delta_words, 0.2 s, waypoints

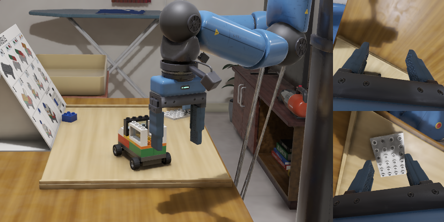R 46 432 1623, 0 100 0, 66 0 -75, 62. L 27 338 999, 0 100 0, -88 0 -48, 74. Base. Camera 482, 1 27 96, 100 -2 0

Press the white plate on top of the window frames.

R down 12 near 4 L right 0 ccw 1 B500500500
